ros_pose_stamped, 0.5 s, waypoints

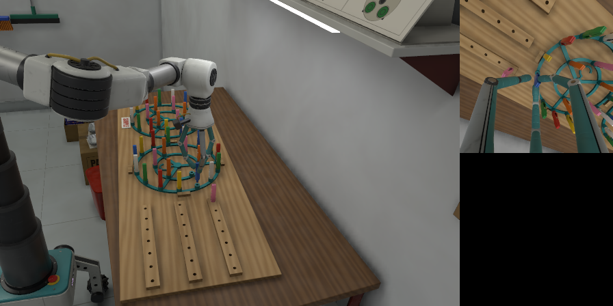R 612 -180 105, 0 -2 -100, -4 100 -2, 16, tips 0 -20 199, 11 5 199, -10 4 199. Base. Camera 436 -1111 769, 24 81 -54, 97 -24 7
pose: {position: {x: 0.6117, y: -0.1796, z: 0.1047}, orientation: {x: 0.021, y: -1.000, z: 0.009, w: 0.003}}
gripper: {position: 0.0156}
thumb: {thumb_x: 0.0000, thumb_y: -0.0198, thumb_z: 0.1990}
index: {index_x: 0.0106, index_y: 0.0045, index_z: 0.1987}
middle: {middle_x: -0.0105, middle_y: 0.0041, middle_z: 0.1986}
base: {forward: 0.0000, left: 0.0000, turn_left: 0.000}

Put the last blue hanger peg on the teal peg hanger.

pose: {position: {x: 0.6114, y: -0.1792, z: 0.0843}, orientation: {x: 0.021, y: -1.000, z: 0.009, w: 0.001}}
gripper: {position: 0.0009}
index: {index_x: 0.0039, index_y: 0.0037, index_z: 0.1968}
middle: {middle_x: -0.0045, middle_y: 0.0034, middle_z: 0.1967}
base: {forward: 0.0001, left: -0.0001, turn_left: 0.000}
